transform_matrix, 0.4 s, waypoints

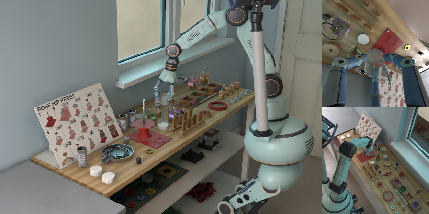R 420 245 198, 9 17 -98, -12 98 16, 43, tips 0 -30 146, 25 14 147, -25 14 146. Base. Camera -822 1956 1041, 55 -74 -39, -80 -60 1
matrix: -0.989 -0.115 0.088 0.420 -0.099 0.981 0.169 0.245 -0.106 0.158 -0.982 0.198; gripper: 0.043; thumb: 0.000 -0.030 0.146; index: 0.025 0.014 0.147; middle: -0.025 0.014 0.146
base: 0.000 0.000 0.000

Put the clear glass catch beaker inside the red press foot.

matrix: -0.950 -0.308 0.050 0.381 -0.294 0.937 0.190 0.337 -0.105 0.166 -0.980 0.174; gripper: 0.028; thumb: 0.000 -0.021 0.144; index: 0.015 0.008 0.143; middle: -0.015 0.008 0.143
